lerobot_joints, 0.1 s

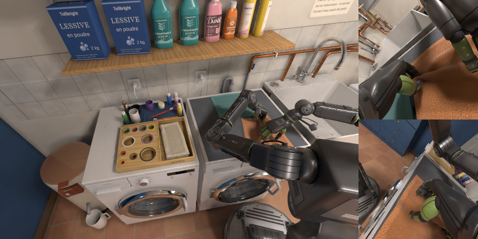R joints 79 8 -87 93 99 -59 -35, 347 137 41, 0 1 -100, -40 92 1, 54, tips 15 12 125, 21 81 125, 4 81 125, -13 82 122, -28 84 109. L joints 45 42 -36 95 80 -79 -34, 498 190 20, 0 0 -100, -38 92 0, 0, tips 16 -46 121, 20 -62 125, 4 -59 124, -13 -56 122, -27 -58 110. Torso joints 382. Base. Camera -303 457 788, 67 19 -72, 23 -97 -5
{"right_j1.pos": 79.2, "right_j2.pos": 8.3, "right_j3.pos": -87.3, "right_j4.pos": 92.9, "right_j5.pos": 99.4, "right_j6.pos": -59.4, "right_j7.pos": -34.5, "right_grip.pos": 56, "right_thumb_x.pos": 14.7, "right_thumb_y.pos": 12.4, "right_thumb_z.pos": 124.8, "right_index_x.pos": 20.9, "right_index_y.pos": 81.1, "right_index_z.pos": 125.1, "right_middle_x.pos": 3.7, "right_middle_y.pos": 81.1, "right_middle_z.pos": 125.2, "right_ring_x.pos": -13.0, "right_ring_y.pos": 82.0, "right_ring_z.pos": 121.7, "right_little_x.pos": -27.7, "right_little_y.pos": 84.3, "right_little_z.pos": 109.4, "left_j1.pos": 45.1, "left_j2.pos": 42.3, "left_j3.pos": -36.5, "left_j4.pos": 94.8, "left_j5.pos": 79.5, "left_j6.pos": -78.6, "left_j7.pos": -34.4, "left_grip.pos": 0, "left_thumb_x.pos": 16.3, "left_thumb_y.pos": -46.1, "left_thumb_z.pos": 120.6, "left_index_x.pos": 19.7, "left_index_y.pos": -61.6, "left_index_z.pos": 125.0, "left_middle_x.pos": 4.3, "left_middle_y.pos": -59.1, "left_middle_z.pos": 124.0, "left_ring_x.pos": -12.6, "left_ring_y.pos": -56.0, "left_ring_z.pos": 121.6, "left_little_x.pos": -27.2, "left_little_y.pos": -58.0, "left_little_z.pos": 109.6, "t1.pos": 382.0, "forward.pos": 0.0, "left.pos": 0.0, "turn_left.pos": 0.0}

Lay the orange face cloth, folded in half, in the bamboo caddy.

{"right_j1.pos": 78.6, "right_j2.pos": 8.2, "right_j3.pos": -87.7, "right_j4.pos": 92.5, "right_j5.pos": 99.0, "right_j6.pos": -59.1, "right_j7.pos": -34.9, "right_grip.pos": 56, "right_thumb_x.pos": 14.8, "right_thumb_y.pos": 12.5, "right_thumb_z.pos": 124.8, "right_index_x.pos": 20.8, "right_index_y.pos": 81.5, "right_index_z.pos": 125.9, "right_middle_x.pos": 3.7, "right_middle_y.pos": 81.2, "right_middle_z.pos": 125.2, "right_ring_x.pos": -12.9, "right_ring_y.pos": 82.2, "right_ring_z.pos": 121.7, "right_little_x.pos": -27.6, "right_little_y.pos": 84.2, "right_little_z.pos": 109.4, "left_j1.pos": 45.4, "left_j2.pos": 42.4, "left_j3.pos": -36.4, "left_j4.pos": 95.1, "left_j5.pos": 79.5, "left_j6.pos": -78.9, "left_j7.pos": -33.9, "left_grip.pos": 0, "left_thumb_x.pos": 19.4, "left_thumb_y.pos": -68.8, "left_thumb_z.pos": 108.3, "left_index_x.pos": 20.0, "left_index_y.pos": -42.4, "left_index_z.pos": 117.7, "left_middle_x.pos": 4.7, "left_middle_y.pos": -51.6, "left_middle_z.pos": 120.8, "left_ring_x.pos": -12.6, "left_ring_y.pos": -55.9, "left_ring_z.pos": 121.6, "left_little_x.pos": -27.0, "left_little_y.pos": -58.0, "left_little_z.pos": 109.6, "t1.pos": 382.0, "forward.pos": 0.1, "left.pos": 0.1, "turn_left.pos": 0.0}
